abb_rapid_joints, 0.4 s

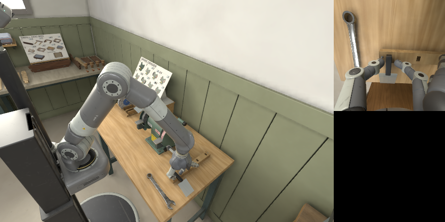R joints 40 28 5 115 -13 45 -47, 453 -272 57, 0 4 -100, 100 2 0, 26, tips 0 -26 176, 30 125 157, 0 24 178, -30 125 157. Torso joints 762. Base. Camera 34 -645 882, 52 62 -58, 79 -61 5
MoveAbsJ [40.2,27.7,5.2,115.2,-12.7,44.5,-47.4], vmax, fine, tool0;
g_MoveTo 25.8;
Set_thumb [0.0,-25.6,175.8];
Set_index [30.3,124.7,156.7];
Set_middle [0.0,23.5,178.1];
Set_ring [-30.3,124.6,157.1];
Set_torso [762.3];
Set_base [0.0,0.0,0.0];

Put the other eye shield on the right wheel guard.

MoveAbsJ [40.2,27.6,5.2,115.3,-12.7,44.5,-47.3], vmax, fine, tool0;
g_MoveTo 15.7;
Set_thumb [0.0,-20.6,175.8];
Set_index [30.3,124.3,156.5];
Set_middle [0.0,18.5,178.1];
Set_ring [-30.3,124.7,157.3];
Set_base [0.1,0.0,0.0];
